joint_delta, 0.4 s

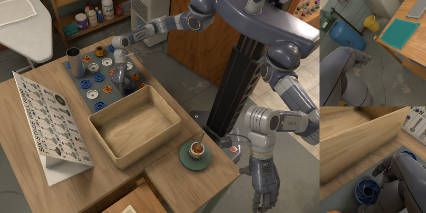R joints 81 54 -79 91 86 -69 -12, 462 -284 39, -15 40 -90, 94 35 0, 43, tips 16 7 124, 15 86 126, 7 44 74, -10 40 66, -22 39 59. L joints 52 101 -61 69 51 -109 63, 556 437 331, -1 0 -100, -50 -87 0, 96, tips 15 12 123, 21 -106 124, 4 -106 125, -13 -107 122, -28 -104 102. Torso joints 580. Base. Camera 965 438 1126, -42 -41 -81, -74 67 5

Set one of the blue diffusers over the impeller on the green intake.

R503484490491489509485499t500500500m500500499r500500500l500500500
